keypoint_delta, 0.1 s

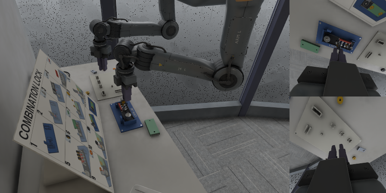R -213 506 930, 0 100 0, -96 0 29, 12. L -68 498 662, 0 100 1, -52 -1 85, 6. Base. Camera 595, 1 60 80, 100 -2 0

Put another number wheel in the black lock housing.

R500500500 L502518511506500495494500503 B500500500
